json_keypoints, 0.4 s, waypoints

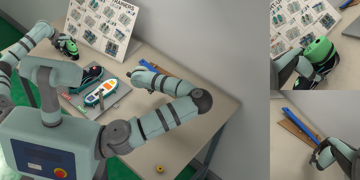R 480 -286 64, 0 0 -100, 78 -62 -1, 0, tips 15 31 90, 15 47 92, 5 36 62. L 687 222 28, -6 -10 -99, -85 53 0, 56, tips 13 -4 105, 18 -73 105, 4 -73 105. Base. Camera -444 -414 1195, 62 15 -77, 24 -97 1
{"right": {"points": [480.8, -286.7, 183.8, 472.4, -280.1, 63.8, 488.1, -292.5, 63.7], "thumb": [14.6, 31.4, 90.4], "index": [15.3, 47.3, 92.1], "middle": [5.4, 36.4, 62.0]}, "left": {"points": [694.4, 234.1, 146.8, 654.4, 241.9, 27.6, 719.2, 201.4, 27.7], "thumb": [12.8, -4.1, 104.7], "index": [17.7, -73.1, 105.4], "middle": [3.7, -73.1, 105.5]}, "base": [0.0, 0.0, 0.000]}

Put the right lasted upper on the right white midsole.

{"right": {"points": [480.8, -287.3, 183.5, 472.3, -280.7, 63.6, 488.0, -293.2, 63.5], "thumb": [14.1, 31.8, 90.2], "index": [15.3, 47.1, 92.1], "middle": [5.3, 36.4, 62.1]}, "left": {"points": [693.8, 234.7, 146.8, 663.2, 236.6, 27.6, 709.6, 207.5, 27.8], "thumb": [13.8, -20.7, 103.7], "index": [17.7, -59.9, 104.5], "middle": [3.7, -63.8, 104.6]}}
